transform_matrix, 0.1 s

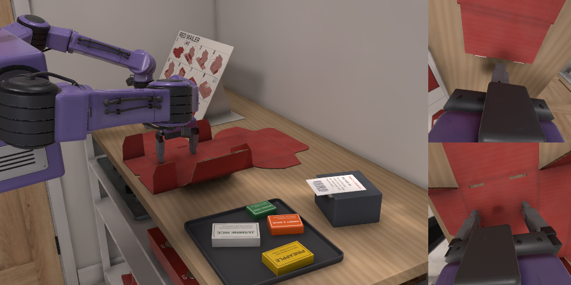R 527 142 19, 2 25 -97, 100 -9 0, 94. L 547 380 33, 1 1 -100, -100 9 -1, 0. Base. Camera -72 -1025 596, 49 78 -39, 84 -54 -3
right matrix: 0.083 0.996 0.022 0.527 0.964 -0.086 0.250 0.142 0.251 0.000 -0.968 0.019; gripper: 0.094
left matrix: -0.088 -0.996 0.007 0.547 -0.996 0.088 0.012 0.380 -0.013 -0.006 -1.000 0.033; gripper: 0.000
base: 0.000 0.000 0.000

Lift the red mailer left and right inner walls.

right matrix: 0.076 0.997 0.015 0.529 0.962 -0.078 0.262 0.131 0.262 -0.005 -0.965 0.020
left matrix: -0.084 -0.996 0.003 0.548 -0.996 0.084 0.010 0.380 -0.010 -0.002 -1.000 0.026
